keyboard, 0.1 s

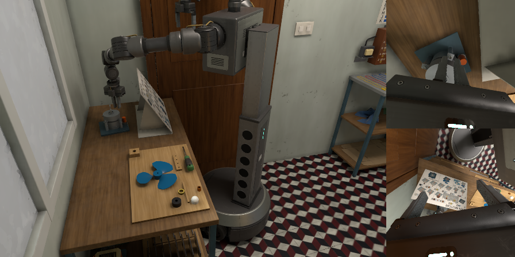R -45 308 1590, 1 100 0, 70 -1 -71, 110. L -457 724 1469, 0 100 0, 96 0 -28, 16. Base. Camera 842, -1 52 86, 100 2 0

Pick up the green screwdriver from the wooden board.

L> r18
